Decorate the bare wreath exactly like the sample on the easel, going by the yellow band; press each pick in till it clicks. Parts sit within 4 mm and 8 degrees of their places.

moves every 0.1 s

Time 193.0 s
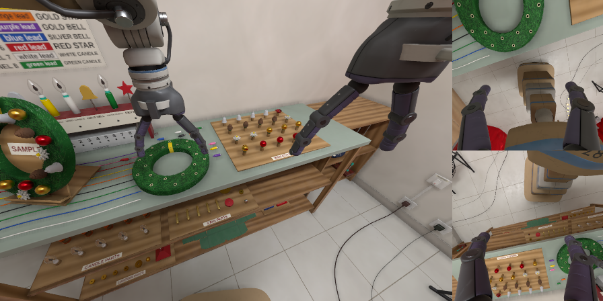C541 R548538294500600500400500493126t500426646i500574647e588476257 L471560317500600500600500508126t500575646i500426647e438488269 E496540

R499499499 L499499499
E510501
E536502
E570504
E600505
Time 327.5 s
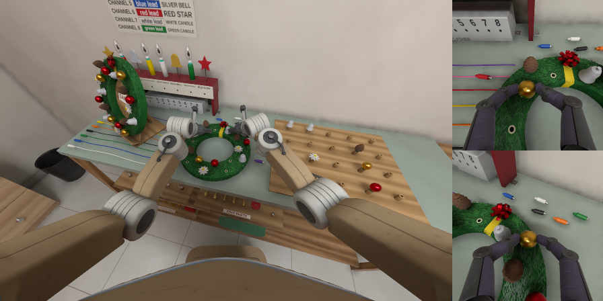C551 R517623383484570570598500522023t500481645i500521646e558590282 L474624381512569571599500483023t500519644i500479645e446595277 E500550

R501510499
L499510499
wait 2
R501507499t500517493i500473489 L499506499t500483493i500526489
R501504499t500499500i500499500 L499504499t500501500i500501500
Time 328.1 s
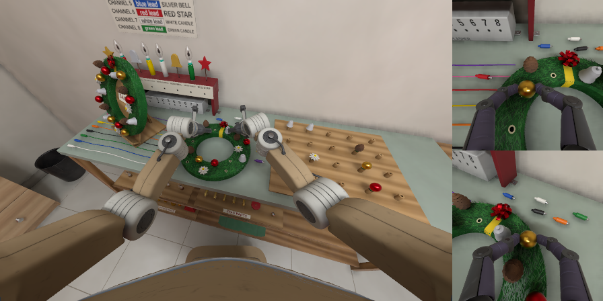C551 R517623383484570570598500522024t500480645i500521646e558590282 L474623381512570571599500483024t500519644i500478646e446595277 E500550

R501503499t500498500i500502500 L499503499t500502500i500498500
R501502498t500496500i500504500 L499502499t500504500i500497500
R500491498t500497500 L500490498i500497500
R501480497 L499478497
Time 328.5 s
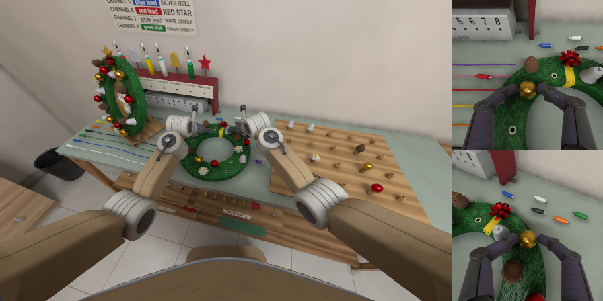C551 R518622381484571569598500522032t500476645i500525646e558590280 L474622380512571570599500483032t500524645i500475646e446594275 E500550

R504472499i500502500 L494470500
R508471501t500498501 L487470506500498500500t500502501i500498501
R516478504499502500500t500497501i500502501 L477479512499496501500t500503501
R523489506499503500500 L471491515498495501500t500503501
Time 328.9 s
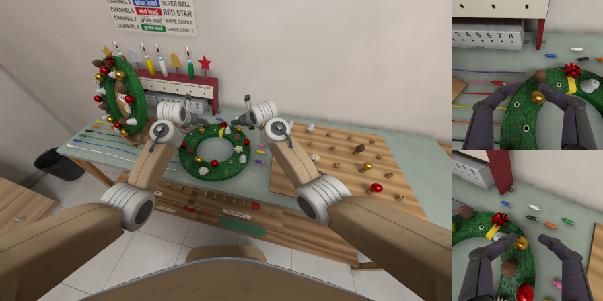C551 R522612383485571569598500520037t500473646i500527647e559588282 L467613384509571570599500487036t500526645i500474646e445591279 E500550

R523495507499503500500 L472497514499496500500i500499500
R519498505 L479498510500497500500
R511498501 L489498504t500501500
R504498499500501500500 L496498501
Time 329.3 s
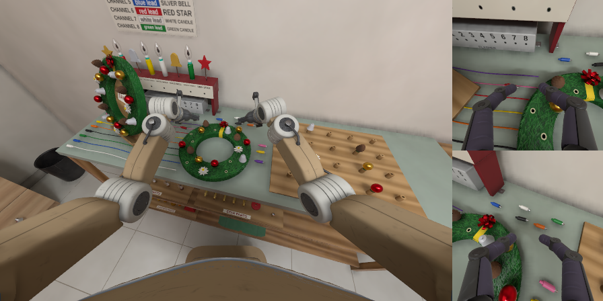C551 R529612384487572568598500519038t500473646i500528647e561588283 L459613388507572569600500490038t500527646i500473646e443589282 E500550

L500499499500500500500
hold
hold
B501496492
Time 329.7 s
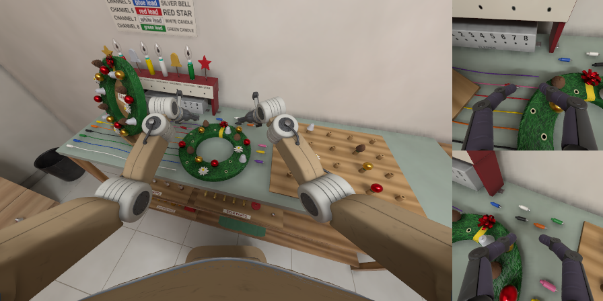C551 R529612385487572568598500518038t500473646i500528647e561588283 L459613388507572569600500490038t500528646i500473646e443589282 E500550

B503487479
B504477464
B505468449
B506461437
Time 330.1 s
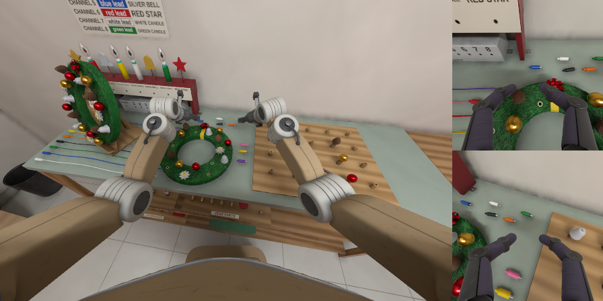C551 R530612385487572568598500518038t500473646i500527647e558588284 L460613388507572569600500490038t500528646i500473646e441588281 E500550

B507456429
B507453425
B507453425
R500498498 B507455428
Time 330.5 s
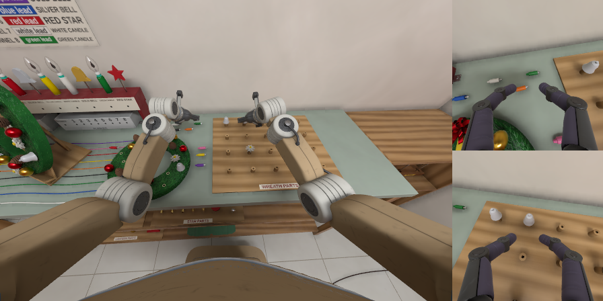C551 R529612384487572568598501518038t500473646i500528647e557588283 L459613387507572569600500490038t500528646i500473646e439589280 E500550

B506458434
L499498498 B506464443
B505473457
R497498498500500499500 B503482471
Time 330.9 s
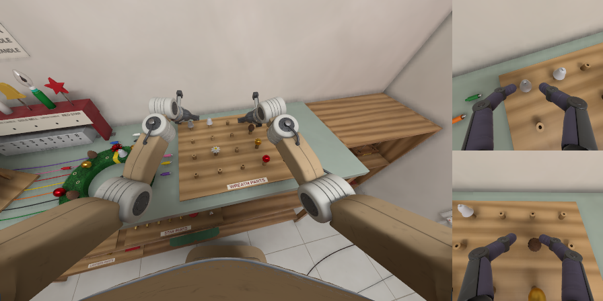C551 R528612384487572568598501518038t500473646i500528647e558588283 L459613387506572569600500490038t500528646i500473646e440589281 E500550

B501492487
hold
hold
hold
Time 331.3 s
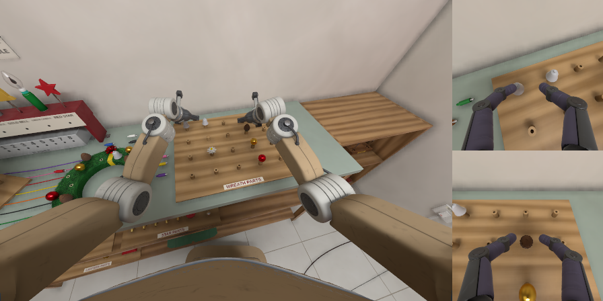C551 R529612384487572568598500518038t500473646i500528647e561588283 L459613388507572569600500490038t500528646i500473646e443589282 E500550

hold
hold
hold
R498505500501500500500t500497500i500502499 L491502503501498500500t500501500i500499500
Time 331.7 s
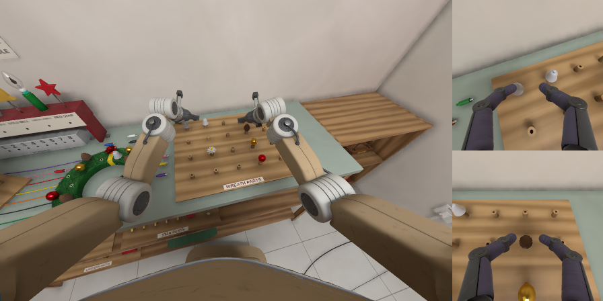C551 R529612385487572568598500518038t500472646i500528647e561588283 L459613388507572569600500490038t500528646i500473646e443589282 E500550

R497512501502500500500 L484507508502496500500
R497517500i500502500 L483514509
R499518499 L488520506501498500500
R500517499 L494521502
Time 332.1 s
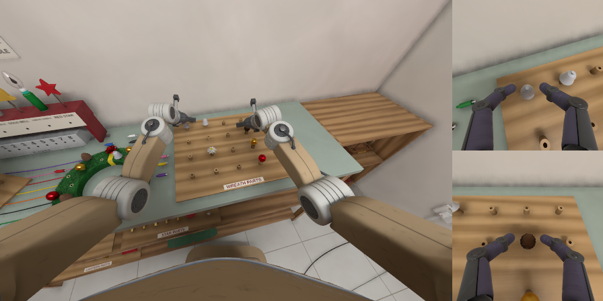C551 R528620385488571569598500518043t500470646i500530647e561589282 L453620391504571571600500494040t500529646i500472646e442588283 E500550

R500514498 L498519499
R500508498 L500511498
hold
hold
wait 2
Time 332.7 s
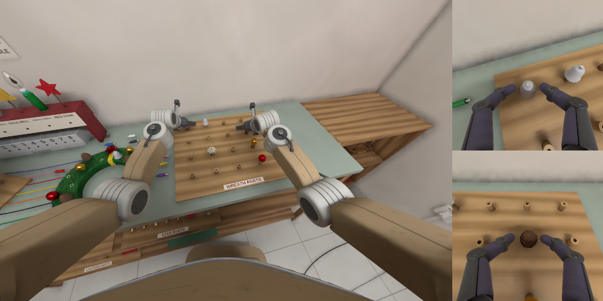C551 R528623385487571569598500518043t500470646i500530647e561589281 L453624391504571571600500495040t500529646i500472646e442589282 E500550

hold
R502498499 L502498499
hold
R502498499
hold
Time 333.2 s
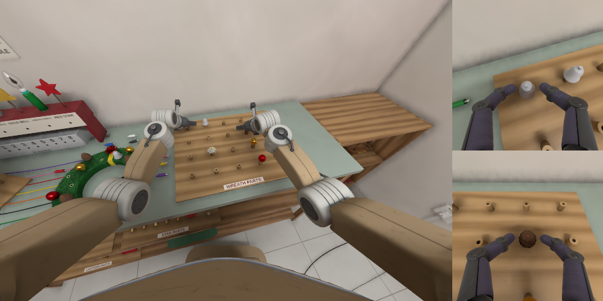C551 R528623385487571569598500518043t500470646i500530647e561589281 L454624392504571571600500495040t500529646i500472646e442589283 E500550

hold
Rt500504500i500495500 Lt500496500i500504500
Rt500505500 Li500505500
Ri500495500 Lt500496500
